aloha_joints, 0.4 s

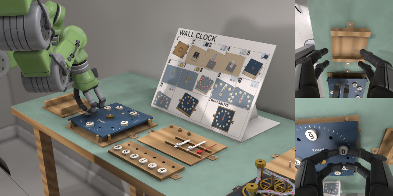R joints -46 6 19 73 136 111 102, 427 114 42, 19 -1 -98, 3 100 0, 17, tips 19 -17 131, 18 16 132, -18 10 129, -18 -10 129. L joints 17 4 2 108 116 152 -81, 426 306 93, 0 0 -100, 100 0 0, 80, tips 18 48 147, 18 -48 147, -18 -48 146, -18 48 146. Torso joints 823. Base. Camera -297 -1075 588, 59 73 -35, 76 -64 -6
[0.301, 0.074, 0.042, 1.881, 2.028, 2.657, -1.409, 0.63, 0.018, 0.048, 0.147, 0.018, -0.048, 0.147, -0.018, -0.048, 0.146, -0.018, 0.048, 0.146, -0.809, 0.113, 0.334, 1.272, 2.371, 1.934, 1.773, 0.14, 0.019, -0.017, 0.131, 0.018, 0.016, 0.132, -0.018, 0.010, 0.129, -0.018, -0.010, 0.129, 0.823, 0.000, 0.000, 0.000]

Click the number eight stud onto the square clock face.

[0.300, 0.074, 0.042, 1.881, 2.028, 2.657, -1.409, 0.64, 0.018, 0.048, 0.147, 0.018, -0.048, 0.147, -0.018, -0.048, 0.146, -0.018, 0.048, 0.146, -0.811, 0.123, 0.318, 1.258, 2.376, 1.915, 1.817, 0.02, 0.019, -0.010, 0.127, 0.018, 0.004, 0.126, -0.018, 0.005, 0.126, -0.018, -0.004, 0.126, 0.823, 0.000, 0.000, 0.000]
